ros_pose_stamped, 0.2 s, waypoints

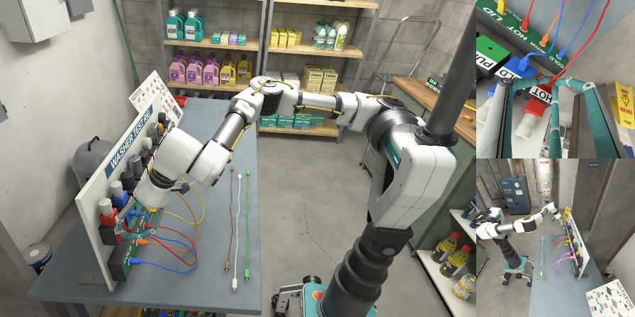R 711 220 205, 47 13 -88, -26 97 0, 4, tips 0 -19 196, 2 1 199, -4 1 200. Base. Camera 395 642 783, 10 -81 -57, -99 -16 6
pose: {position: {x: 0.7115, y: 0.2203, z: 0.2053}, orientation: {x: -0.128, y: 0.960, z: 0.032, w: 0.247}}
gripper: {position: 0.0043}
thumb: {thumb_x: 0.0000, thumb_y: -0.0192, thumb_z: 0.1963}
index: {index_x: 0.0017, index_y: 0.0013, index_z: 0.1986}
middle: {middle_x: -0.0043, middle_y: 0.0007, middle_z: 0.1998}
base: {forward: 0.0000, left: 0.0000, turn_left: 0.000}

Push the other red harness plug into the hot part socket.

pose: {position: {x: 0.7146, y: 0.2213, z: 0.2039}, orientation: {x: -0.128, y: 0.960, z: 0.034, w: 0.248}}
gripper: {position: 0.0155}
thumb: {thumb_x: 0.0000, thumb_y: -0.0375, thumb_z: 0.1966}
index: {index_x: 0.0026, index_y: 0.0014, index_z: 0.1975}
middle: {middle_x: -0.0032, middle_y: 0.0018, middle_z: 0.1978}
base: {forward: -0.0001, left: 0.0000, turn_left: 0.000}
